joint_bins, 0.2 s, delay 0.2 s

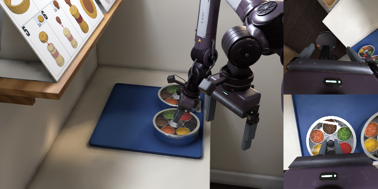R joints 2 117 -87 125 11 -21 -51, 167 -518 75, 26 -22 -94, -65 -76 0, 23. L joints 156 -3 -123 105 -32 54 -152, 369 -72 397, 0 0 -100, 0 -100 0, 110. Torso joints 758. Base. Camera 880 387 908, -44 -72 -54, -86 52 1

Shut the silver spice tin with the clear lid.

128 141 128 136 127 132 130 122 128 128 128 129 128 128 128 255 128 128 128 128
